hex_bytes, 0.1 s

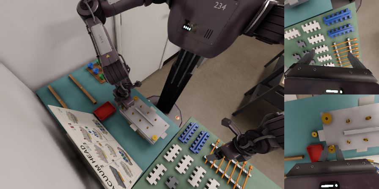R -41 632 335, 0 100 0, 68 0 -74, 23. L 385 558 99, 0 100 0, 92 0 39, 110. Base. Camera 740, 8 83 55, 100 -9 0

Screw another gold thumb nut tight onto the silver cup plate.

800800800800800800AE2800800800800800800000800800800
